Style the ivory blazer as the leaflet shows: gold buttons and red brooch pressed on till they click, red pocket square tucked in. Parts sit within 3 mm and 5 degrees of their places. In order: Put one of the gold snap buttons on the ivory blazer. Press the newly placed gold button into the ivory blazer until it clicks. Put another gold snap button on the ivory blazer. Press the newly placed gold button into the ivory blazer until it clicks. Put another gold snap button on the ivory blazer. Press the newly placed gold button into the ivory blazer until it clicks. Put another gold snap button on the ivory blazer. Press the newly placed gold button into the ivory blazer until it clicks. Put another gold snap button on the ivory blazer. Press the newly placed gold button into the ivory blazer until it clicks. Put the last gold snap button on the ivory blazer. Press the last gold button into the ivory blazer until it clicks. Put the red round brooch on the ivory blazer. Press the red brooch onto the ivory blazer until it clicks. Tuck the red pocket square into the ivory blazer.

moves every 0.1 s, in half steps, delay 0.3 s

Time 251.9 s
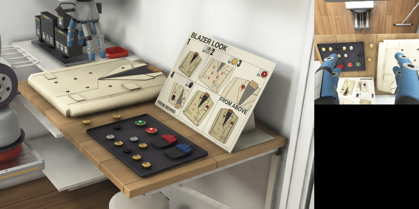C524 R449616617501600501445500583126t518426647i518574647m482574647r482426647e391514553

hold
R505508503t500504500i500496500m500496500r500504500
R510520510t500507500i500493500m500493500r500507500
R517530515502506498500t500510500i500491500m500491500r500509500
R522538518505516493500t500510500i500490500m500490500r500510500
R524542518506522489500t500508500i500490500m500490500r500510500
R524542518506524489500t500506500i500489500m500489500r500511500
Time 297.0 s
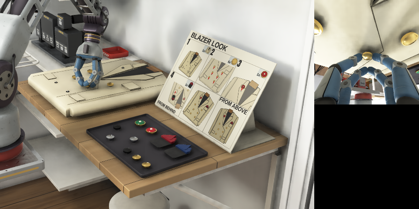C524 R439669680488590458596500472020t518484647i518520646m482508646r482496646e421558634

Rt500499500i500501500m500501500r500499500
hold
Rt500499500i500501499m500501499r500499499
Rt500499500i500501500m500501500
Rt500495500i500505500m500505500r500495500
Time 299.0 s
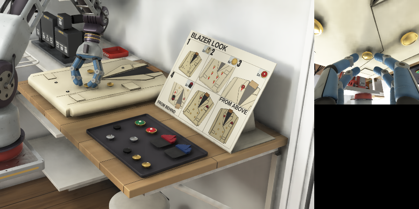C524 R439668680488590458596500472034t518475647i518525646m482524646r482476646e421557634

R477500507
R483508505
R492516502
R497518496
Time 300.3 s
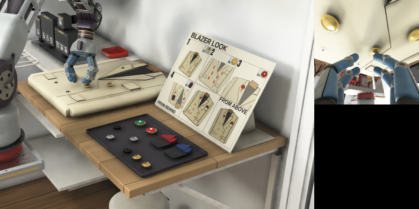C524 R434666681489590459596499472032t518475647i518523645m482524646r482476646e417556634

R524468446
R538470421i500499499
R545482408i500497498
R548492401
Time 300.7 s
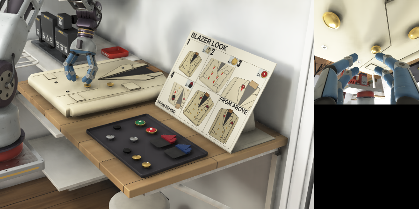C524 R434664680489590458596499472040t518473647i518529649m482527647r482473646e417554632

R548496401
R548498401
R550500401
R548500401
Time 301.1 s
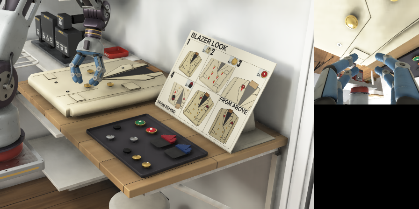C524 R443660660488590458596500472038t518473647i518527647m482527647r482473646e421543620

R548500401
R548498401
R548498401
R548498401
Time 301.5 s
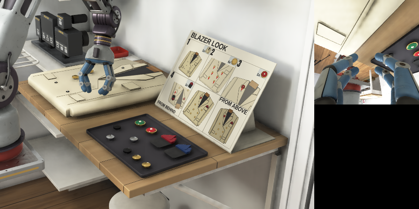C524 R454659638488590458596500472038t518473647i518527647m482527647r482473646e426536608

R548500401
R548500401
R548500401
R548498401
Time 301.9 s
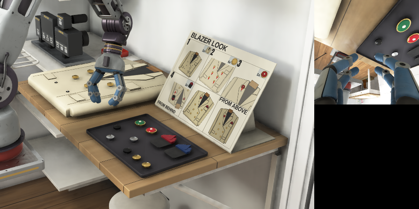C524 R464659617488590458596500472038t518473647i518527647m482527647r482473646e430532597

R548500403
R548502403
R548506401
R547518405
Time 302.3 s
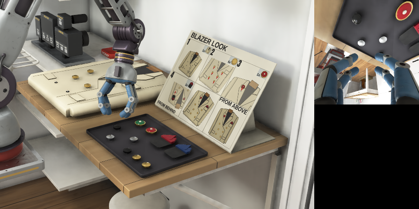C524 R475659595488590458596500472038t518473647i518527647m482527647r482473646e435529586

R542538414
R530550437498500500500
R515550471
R505538493500500498500
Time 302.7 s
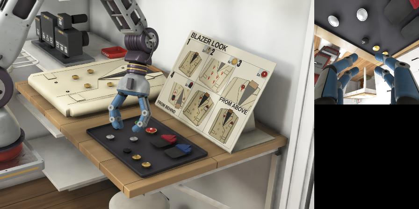C524 R485661573488590458596500472038t518473647i518527647m482527647r482473646e441529576

R502520500
hold
hold
R500500500
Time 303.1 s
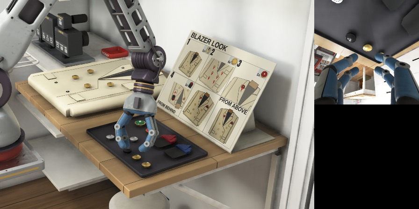C524 R489671565487590458596500472038t518473647i518527647m482527647r482473646e450535574

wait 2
R500518500t500504500i500496500m500497500r500503500
R502532498t500505500i500495500m500495500r500505500
R502532498t500505500i500495500
R500524500t500505500i500495500m500495500r500504500
